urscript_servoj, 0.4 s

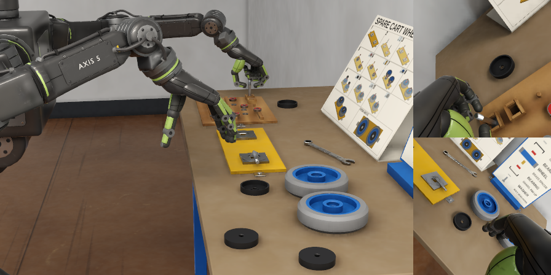R joints 109 89 -91 117 89 -71 15, 418 -375 128, 0 -1 -100, 97 25 0, 96, tips 15 -12 123, 21 106 124, 4 106 125, -13 107 122, -28 104 102. L joints 81 53 -76 72 70 -60 21, 633 374 30, 0 0 -100, -100 0 0, 10, tips 18 -29 106, 18 -65 108, 7 -44 74, -10 -41 66, -21 -39 60. Torso joints 332. Base. Camera 336 -1546 508, 8 95 -31, 100 -9 -2
servoj([1.9049, 1.5479, -1.5850, 2.0429, 1.5558, -1.2310, 0.2623]) # right
rq_move(0) # right
set_thumb([0.015, -0.012, 0.123]) # right
set_index([0.021, 0.106, 0.124]) # right
set_middle([0.004, 0.106, 0.125]) # right
set_ring([-0.013, 0.107, 0.122]) # right
set_little([-0.028, 0.104, 0.102]) # right
servoj([1.4127, 0.9297, -1.3265, 1.2629, 1.2302, -1.0412, 0.3674]) # left
rq_move(229) # left
set_thumb([0.018, -0.029, 0.106]) # left
set_index([0.018, -0.065, 0.108]) # left
set_middle([0.007, -0.044, 0.074]) # left
set_ring([-0.010, -0.041, 0.066]) # left
set_little([-0.021, -0.039, 0.060]) # left
set_torso([0.332])
set_base([0.000, 0.000, 0.0000])

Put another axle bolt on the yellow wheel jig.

servoj([1.4039, 0.9291, -1.3274, 1.2649, 1.2252, -1.0322, 0.3735]) # left
rq_move(230) # left
set_index([0.018, -0.064, 0.108]) # left
set_ring([-0.010, -0.041, 0.065]) # left
